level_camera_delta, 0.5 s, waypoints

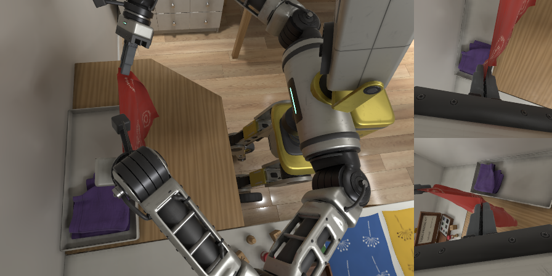R -173 511 358, -31 64 -70, -54 49 68, 3. L -148 507 96, -40 90 20, 92 38 13, 2. Base. Camera 1688, 8 94 32, 100 -8 0

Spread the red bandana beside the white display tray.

R530509504505495490497 L534510503499500495498 B500500500
